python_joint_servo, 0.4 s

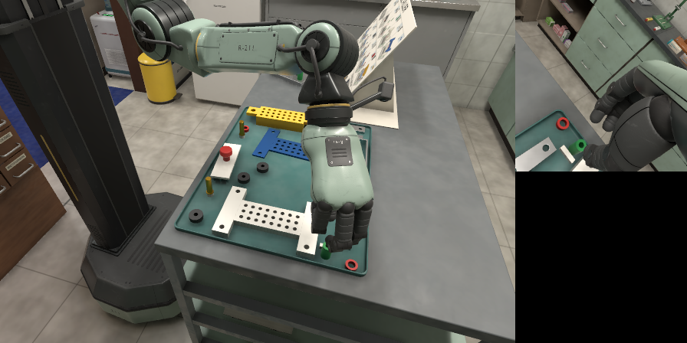R joints 16 33 70 -27 -78 48, 719 -269 971, 0 0 -100, 43 -91 0, 29, tips 20 32 148, 31 80 150, 8 80 149, -13 49 80. Torso joints 768. Camera 703 -604 1370, -24 70 -68, 94 34 1
arm.servo_j([0.284, 0.573, 1.223, -0.478, -1.361, 0.843])
arm.gripper.move(0.029)
arm.move_thumb(0.020, 0.032, 0.148)
arm.move_index(0.031, 0.080, 0.150)
arm.move_middle(0.008, 0.080, 0.149)
arm.move_ring(-0.013, 0.049, 0.080)
torso.move(0.768)

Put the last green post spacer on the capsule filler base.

arm.servo_j([0.283, 0.564, 1.128, -0.495, -1.273, 0.902])
arm.move_index(0.031, 0.081, 0.149)
arm.move_ring(-0.013, 0.049, 0.079)
